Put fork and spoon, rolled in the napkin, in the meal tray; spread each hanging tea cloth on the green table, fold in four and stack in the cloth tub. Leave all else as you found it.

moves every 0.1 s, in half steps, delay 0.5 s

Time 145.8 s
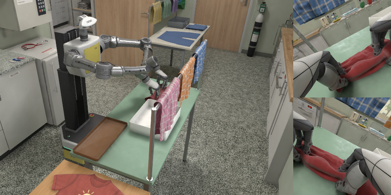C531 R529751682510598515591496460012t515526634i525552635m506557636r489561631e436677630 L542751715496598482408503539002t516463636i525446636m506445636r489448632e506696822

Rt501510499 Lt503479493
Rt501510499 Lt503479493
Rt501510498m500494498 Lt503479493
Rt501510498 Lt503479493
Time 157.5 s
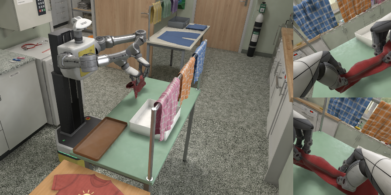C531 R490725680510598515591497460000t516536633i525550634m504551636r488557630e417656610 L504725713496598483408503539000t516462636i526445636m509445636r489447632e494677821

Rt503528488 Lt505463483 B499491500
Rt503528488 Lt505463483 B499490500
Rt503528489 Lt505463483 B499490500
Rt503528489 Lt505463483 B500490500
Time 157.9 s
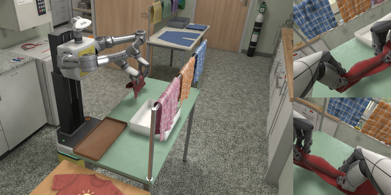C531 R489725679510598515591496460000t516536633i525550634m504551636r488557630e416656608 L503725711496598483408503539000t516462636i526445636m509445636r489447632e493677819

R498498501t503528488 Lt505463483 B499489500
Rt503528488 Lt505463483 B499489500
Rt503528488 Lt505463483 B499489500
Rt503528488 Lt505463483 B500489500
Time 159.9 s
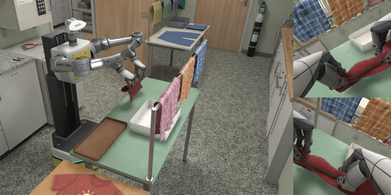C531 R482724665510598515591496460000t516536633i525550634m504551636r488557630e409656595 L496725698496598483408503539000t516462636i526445636m509445636r489447632e486677806

Rt503528488 Lt505463483 B499491500
Rt503528488 Lt505463483 B500490500
Rt503528489 Lt505463483 B500489500
Rt503528489 Lt505463483 B499489500
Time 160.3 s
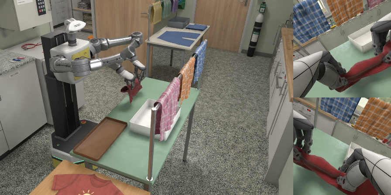C531 R481725663510598515591497460000t516536633i525550634m504551636r488557630e408656592 L495725695496598483408503539000t516462636i526445636m509445636r489447632e485677803

Rt503528488 Lt505463483 B499489500
Rt503528488 Lt505463483 B499489500
Rt503528488 Lt505463483 B500489500
Rt503528488 Lt505463483 B499490500
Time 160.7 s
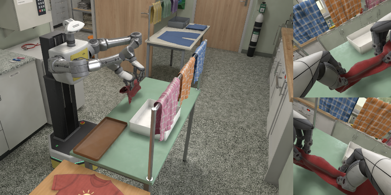C531 R479724659510598515591496460000t516536633i525550634m504551636r488557630e407656589 L493724692496598483408503539000t516462636i526445636m509445636r489447632e484677800

Rt503528489 Lt505463483 B499491500
Rt503528489 Lt505463483 B499492500
Rt503528488 Lt505463483 B500492500
Rt503528488 Lt505463483 B500493499
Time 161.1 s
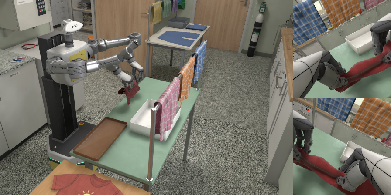C531 R477724655510598515591496460000t516536633i525550634m504551636r488557630e405656585 L491724688496598483408503539000t516462636i526445636m509445636r489447632e481677796

Rt503528488 Lt505463483 B500495500
Rt503528488 Lt505463483 B500497500
Rt503528489 Lt505463483
Rt503528489 Lt505463483
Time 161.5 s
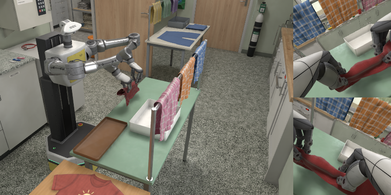C531 R475724652510598515591496460000t516536633i525550634m504551636r488557630e403656582 L489724685496598483408503539000t516462636i526445636m509445636r489447632e480677793

Rt503528488 Lt505463483 B500499500
Rt503528488 Lt505463483 B500497500
Rt503528488 Lt505463483 B500496500
Rt503528488 Lt505463483 B499494500
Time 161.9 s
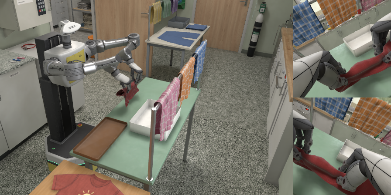C531 R475724650510598515591496460000t516536633i525550634m504551636r488557630e402656580 L489725683496598483408503539000t516462636i526445636m509445636r489447632e479677791

Rt503528489 Lt505463483 B499493500
Rt503528489 Lt505463483 B499492500
Rt503528488 Lt505463483 B500492500
Rt503528488 Lt505463483 B500490500
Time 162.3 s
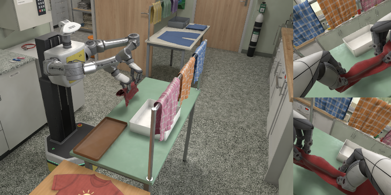C531 R475724650510598515591496460000t516536633i525550634m504551636r488557630e402656579 L489725682496598483408503539000t516462636i526445636m509445636r489447632e479677790

Rt503528488 Lt505463483 B500490500
Rt503528488 Lt505463483 B499489500
Rt503528489 Lt505463483 B499489500
Rt503528489 Lt505463483 B499489500
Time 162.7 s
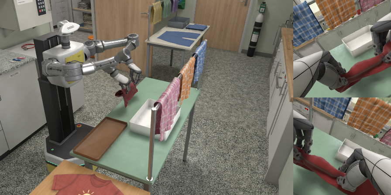C531 R473724647510598515591496460000t516536633i525550634m504551636r488557630e400656577 L487724680496598483408503539000t516462636i526445636m509445636r489447632e477677788

Rt503528488 Lt505463483 B499489500
Rt503528488 Lt505463483 B499489500
Rt503528488 Lt505463483 B500490500
Rt503528488 Lt505463483 B500491499
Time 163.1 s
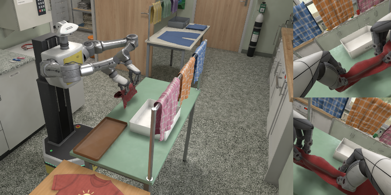C531 R471725643510598515591497460000t516536633i525550634m504551636r488557630e398656573 L485725676496598483408503539000t516462636i526445636m509445636r489447632e475677784

Rt503528489 Lt505463483 B500492499
Rt503528489 Lt505463483 B499493500
Rt503528488 Lt505463483 B499494500
Rt503528488 Lt505463483 B499495500
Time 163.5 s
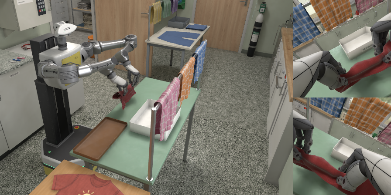C531 R469724639510598515591496460000t516536633i525550634m504551636r488557630e396656569 L483724672496598483408503539000t516462636i526445636m509445636r489447632e473677780

Rt503528488 Lt505463483
Rt503528488 Lt505463483 B500498500
Rt503528489 Lt505463483
Rt503528489 Lt505463483 B500498500
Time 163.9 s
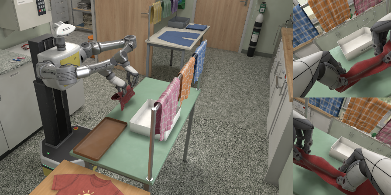C531 R468725636510598515591497459000t516536633i525550634m504551636r488557630e395656566 L482725669496598483408503539000t516462636i526445636m509445636r489447632e472677777

Rt503528488 Lt505463483 B500498500
Rt503528488 Lt505463483 B500496500
Rt503528488 Lt505463483 B500495500
Rt503528488 Lt505463483 B500493500
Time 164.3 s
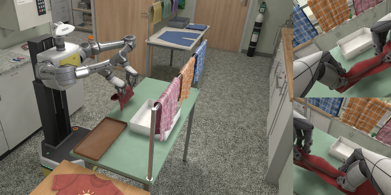C531 R467724635510598515591497459000t516536633i525550634m504551636r488557630e394656565 L481725668496598483408503539000t516462636i526445636m509445636r489447632e472677776

Rt503528489 Lt505463483 B500492500
Rt503528489 Lt505463483 B499491500
Rt503528488 Lt505463483 B499490500
Rt503528488 Lt505463483 B499490500
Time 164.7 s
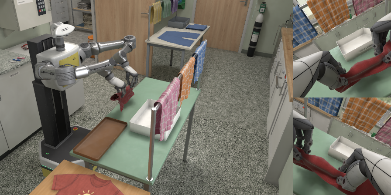C531 R467724634510598515591496459000t516536633i525550634m504551636r488557630e394656564 L481725667496598483408503539000t516462636i526445636m509445636r489447632e471677775

Rt503528488 Lt505463483 B500489500
Rt503528488 Lt505463483 B499489500
Rt503528489 Lt505463483 B499489500
Rt503528489 Lt505463483 B499489500
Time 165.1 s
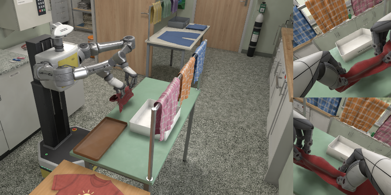C531 R465725631510598515591497459000t516536633i525550634m504551636r488557630e392656561 L479725663496598483408503539000t516462636i526445636m509445636r489447632e469677772

Rt503528488 Lt505463483 B500489500
Rt503528488 Lt505463483 B500490500
Rt503528488 Lt505463483 B500491500
Rt503528488 Lt505463483 B499492500
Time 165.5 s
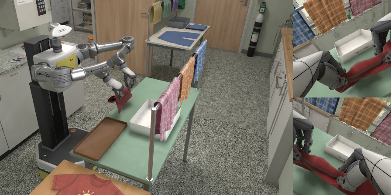C531 R463725627510598515591497459000t516536633i525550634m504551636r488557630e390656557 L477725659496598483408503539000t516462636i526445636m509445636r489447632e467677768

Rt503528489 Lt505463483 B499493500
Rt503528489 Lt505463483 B499494500
Rt503528488 Lt505463483 B500495500
Rt503528488 Lt505463483
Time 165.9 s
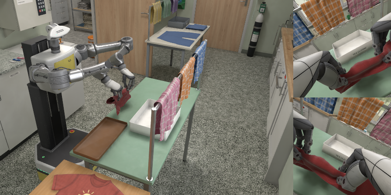C531 R461725623510598515591497459000t516536633i525550634m504551636r488557630e388656553 L475725655496598483408503539000t516462636i526445636m509445636r489447632e466677764

Rt503528488 Lt505463483 B500499500
Rt503528488 Lt505463483
Rt503528489 Lt505463483 B500498500
Rt503528489 Lt505463483 B500497500
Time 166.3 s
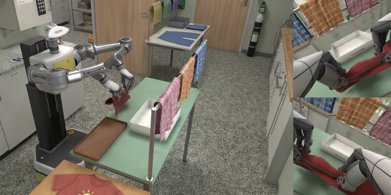C531 R460724621510598515591496459000t516536633i525550634m504551636r488557630e387656551 L474724653496598483408503539000t516462636i526445636m509445636r489447632e464677762

Rt503528488 Lt505463483 B500495500
Rt503528488 Lt505463483 B500494500
Rt503528488 Lt505463483 B499493500
Rt503528488 Lt505463483 B499492500
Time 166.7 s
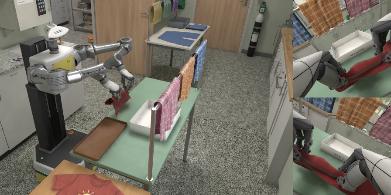C531 R460724621510598515591496459000t516536633i525550634m504551636r488557630e387656550 L474725653496598483408503539000t516462636i526445636m509445636r489447632e464677761

Rt503528489 Lt505463483 B499491500
Rt503528489 Lt505463483 B500490500
Rt503528488 Lt505463483 B500490500
Rt503528488 Lt505463483 B500490500
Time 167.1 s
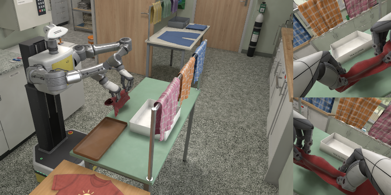C531 R459725618510598515591497459000t516536633i525550634m504551636r488557630e386656548 L473725651496598483408503539000t516462636i526445636m509445636r489447632e463677759

Rt503528488 Lt505463483 B499489500
Rt503528488 Lt505463483 B499489500
Rt503528489 Lt505463483 B499489500
Rt503528489 Lt505463483 B499490500
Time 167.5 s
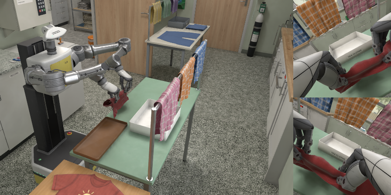C531 R457724615510598515591496459000t516536633i525550634m504551636r488557630e384656545 L471724647496598483408503539000t516462636i526445636m509445636r489447632e461677756

Rt503528488 Lt505463483 B499490500
Rt503528488 Lt505463483 B500491500
Rt503528488 Lt505463483 B500492500
Rt503528488 Lt505463483 B500494500
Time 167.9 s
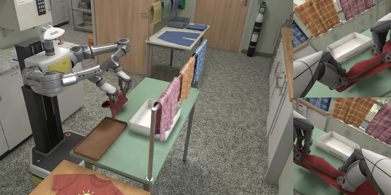C531 R455724611510598515591496459000t516536633i525550634m504551636r488557630e382656541 L469724643496598483408503539000t516462636i526445636m509445636r489447632e459677752

Rt503528489 Lt505463483 B499495499
Rt503528489 Lt505463483 B500496499
Rt503528488 Lt505463483
Rt503528488 Lt505463483 B500499501
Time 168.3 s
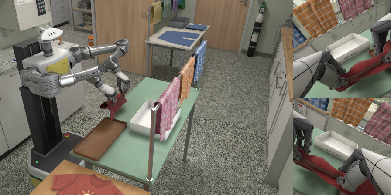C531 R453724607510598515591496459000t516536633i525550634m504551636r488557630e380656537 L467724640496598483408503539000t516462636i526445636m509445636r489447632e458677748

Rt503528488 Lt505463483 B500499500
Rt503528488 Lt505463483 B500498500
Rt503528489 Lt505463483 B500496500
Rt503528489 Lt505463483 B499495500
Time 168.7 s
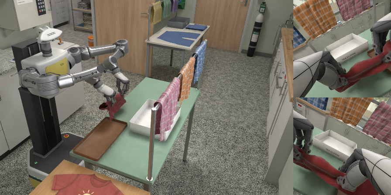C531 R452724606510598515591496459000t516536633i525550634m504551636r488557630e379656536 L466724638496598483408503540000t516462636i526445636m509445636r489447632e457677747

Rt503528488 Lt505463483 B499494500
Rt503528488 Lt505463483 B499493500
Rt503528488 Lt505463483 B500491500
Rt503528488 Lt505463483 B500490500
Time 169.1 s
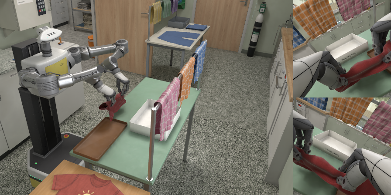C531 R452724605510598515591496459000t516536633i525550634m504551636r488557630e379656535 L466725638496598483408503540000t516462636i526445636m509445636r489447632e457677746

Rt503528489 Lt505463483 B500490500
Rt503528489 Lt505463483 B499490500
Rt503528488 Lt505463483 B499489500
Rt503528488 Lt505463483 B499489500
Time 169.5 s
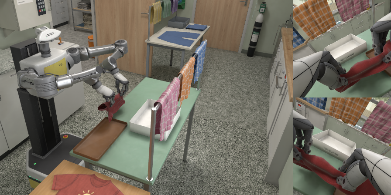C531 R450724603510598515591496459000t516536633i525550634m504551636r488557630e378656533 L465724635496598483408503540000t516462636i526445636m509445636r489447632e455677743

Rt503528488 Lt505463483 B499489500
Rt503528488 Lt505463483 B499489500
Rt503528489 Lt505463483 B500490500
Rt503528489 Lt505463483 B500491500
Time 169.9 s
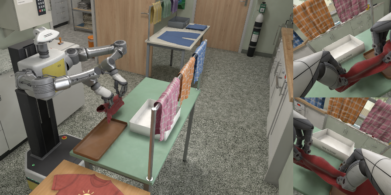C531 R449725599510598515591497459000t516536633i525550634m504551636r488557630e376656529 L463725631496598483408503540000t516462636i526445636m509445636r489447632e453677739

Rt503528488 Lt505463483 B500492500
Rt503528488 Lt505463483 B499492500
Rt503528488 Lt505463483 B499493500
Rt503528488 Lt505463483 B499495500
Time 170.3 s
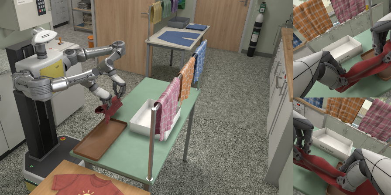C531 R447724595510598515591496459000t516536633i525550634m504551636r488557630e374656525 L461724627496598483408503539000t516462636i526445636m509445636r489447632e451677736

Rt503528489 Lt505463483 B500496500
Rt503528489 Lt505463483
Rt503528488 Lt505463483
Rt503528488 Lt505463483 B500499500
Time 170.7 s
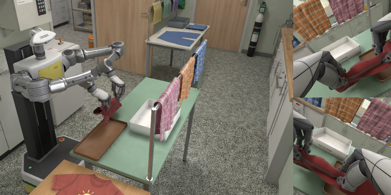C531 R445725592510598515591497459000t516536633i525550634m504551636r488557630e372656522 L459725624496598483408503540000t516462636i526445636m509445636r489447632e450677733

Rt503528488 Lt505463483 B500498500
Rt503528488 Lt505463483 B500496500
Rt503528489 Lt505463483 B500495500
Rt503528489 Lt505463483 B499493500
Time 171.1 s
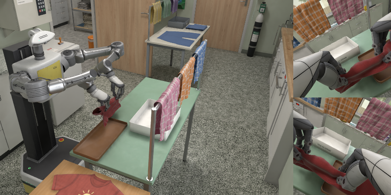C531 R445725591510598515591497459000t516536633i525550634m504551636r488557630e372656521 L459725623496598483408503540000t516462636i526445636m509445636r489447632e449677732

Rt503528488 Lt505463483 B499493500
Rt503528488 Lt505463483 B499492500
Rt503528488 Lt505463483 B500491500
Rt503528488 Lt505463483 B500489500
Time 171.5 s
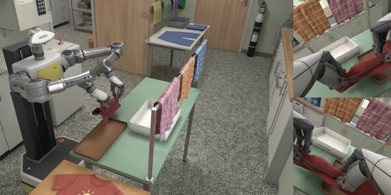C531 R444724590510598515591496459000t516536633i525550634m504551636r488557630e371656520 L458725622496598483408503540000t516462636i526445636m509445636r489447632e449677730

Rt503528489 Lt505463483 B500489500
Rt503528489 Lt505463483 B499489499
Rt503528488 Lt505463483 B499489499
Rt503528488 Lt505463483 B499489500
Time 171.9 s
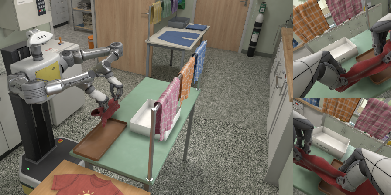C531 R442724587510598515591496459000t516536633i525550634m504551636r488557630e370656517 L457724620496598483408503540000t516462636i526445636m509445636r489447632e447677728

Rt503528488 Lt505463483 B499489500
Rt503528488 Lt505463483 B499490500
Rt503528489 Lt505463483 B500491500
Rt503528489 Lt505463483 B500492500
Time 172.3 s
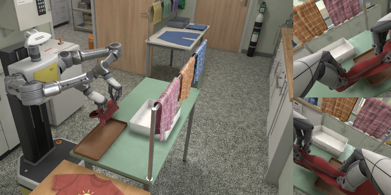C531 R440725582510598515591497459000t516536633i525550634m504551636r488557630e367656513 L454725615496598483408503540000t516462636i526445636m509445636r489447632e445677723

Rt503528488 Lt505463483 B500493500
Rt503528488 Lt505463483 B499494500
Rt503528488 Lt505463483 B500495500
Rt503528488 Lt505463483 B500496500
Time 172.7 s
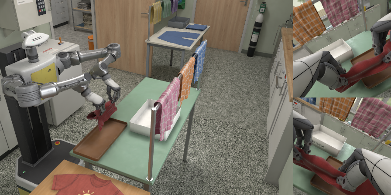C531 R438724579510598515591496459000t516536633i525550634m504551636r488557630e365656509 L452724611496598483408503540000t516462636i526445636m509445636r489447632e443677720

Rt503528489 Lt505463483
Rt503528489 Lt505463483
Rt503528488 Lt505463483 B500498500
Rt503528488 Lt505463483 B500496500
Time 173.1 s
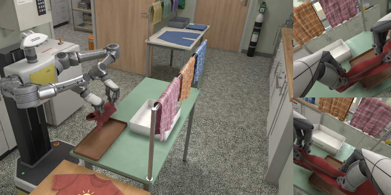C531 R437724576510598515591496459000t516536633i525550634m504551636r488557630e364656507 L451725609496598483408503540000t516462636i526445636m509445636r489447632e442677717

Rt503528488 Lt505463483 B499494500
Rt503528488 Lt505463483 B499493500
Rt503528489 Lt505463483 B499491500
Rt503528489 Lt505463483 B500489500
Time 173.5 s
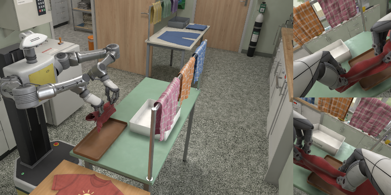C531 R437724576510598515591497459000t516536633i525550634m504551636r488557630e364656506 L451725608496598483408503540000t516462636i526445636m509445636r489447632e442677717

Rt503528488 Lt505463483 B499487500
Rt503528488 Lt505463483 B499486500
Rt503528488 Lt505463483 B499485500
Rt503528488 Lt505463483 B499484500
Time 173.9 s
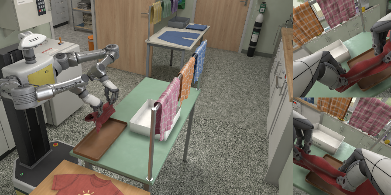C531 R436724573510598515591496459000t516536633i525550634m504551636r488557630e363656503 L450724606496598483408503540000t516462636i526445636m509445636r489447632e441677714

Rt503528489 Lt505463483 B499483500
Rt503528489 Lt505463483 B499482500
Rt503528488 Lt505463483 B499482499
Rt503528488 Lt505463483 B499482499
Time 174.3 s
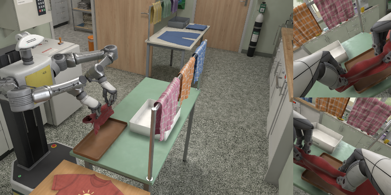C531 R433724568510598515591496459000t516536633i525550634m504551636r488557630e360656498 L447724601496598483408503540000t516462636i526445636m509445636r489447632e438677709

Rt503528488 Lt505463483 B499482500
Rt503528488 Lt505463483 B499483500
Rt503528489 Lt505463483 B499484500
Rt503528489 Lt505463483 B499485500
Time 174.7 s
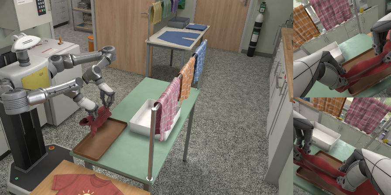C531 R430724562510598515591496459000t516536633i525550634m504551636r488557630e357656492 L444725594496598483408503540000t516462636i526445636m509445636r489447632e435677703

Rt503528488 Lt505463483 B499485500
Rt503528488 Lt505463483 B499487500
Rt503528488 Lt505463483 B499488500
Rt503528488 Lt505463483 B500490500
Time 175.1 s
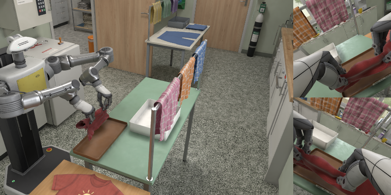C531 R426724555510598515591496459000t516536633i525550634m504551636r488557630e353656486 L441724588496598483408503540000t516462636i526445636m509445636r489447632e432677696

Rt503528489 Lt505463483 B500492500
Rt503528489 Lt505463483 B500494500
Rt503528488 Lt505463483 B499496500
Rt503528488 Lt505463483
